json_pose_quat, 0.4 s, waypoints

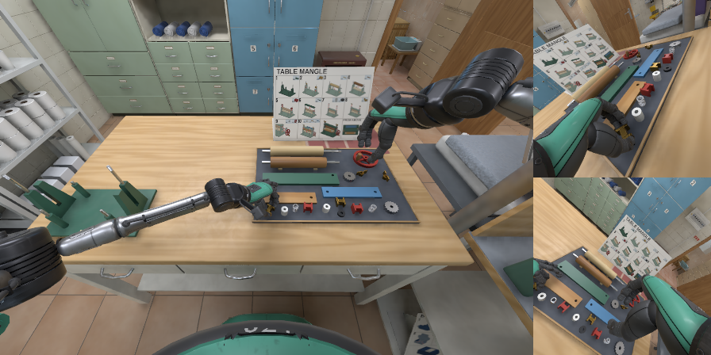R 452 -238 278, 1 0 -100, 100 9 1, 38, tips 20 20 125, 21 73 125, 4 73 125, -15 134 108, -39 124 85. L 447 -9 30, -2 -25 -97, -79 59 -13, 23, tips 21 -30 125, 22 -68 125, 4 -66 124, -16 -134 108, -39 -123 85. Base. Head 0 46. Camera 102 0 580, 66 0 -75, 0 -100 0
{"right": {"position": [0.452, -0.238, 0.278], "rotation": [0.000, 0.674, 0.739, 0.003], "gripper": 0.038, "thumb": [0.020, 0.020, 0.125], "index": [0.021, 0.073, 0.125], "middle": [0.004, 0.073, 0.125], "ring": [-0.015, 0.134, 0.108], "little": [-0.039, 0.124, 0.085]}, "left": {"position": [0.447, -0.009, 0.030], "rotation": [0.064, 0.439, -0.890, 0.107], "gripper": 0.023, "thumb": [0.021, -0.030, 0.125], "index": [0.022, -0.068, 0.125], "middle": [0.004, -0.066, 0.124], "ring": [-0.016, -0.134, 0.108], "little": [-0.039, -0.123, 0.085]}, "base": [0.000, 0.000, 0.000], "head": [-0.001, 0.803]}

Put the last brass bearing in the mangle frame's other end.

{"right": {"position": [0.461, -0.241, 0.233], "rotation": [-0.020, 0.537, 0.843, 0.016], "ring": [-0.015, 0.133, 0.108]}, "left": {"position": [0.447, -0.009, 0.098], "gripper": 0.008, "thumb": [0.020, -0.042, 0.122], "index": [0.022, -0.062, 0.124], "middle": [0.004, -0.061, 0.122], "ring": [-0.016, -0.133, 0.109]}}
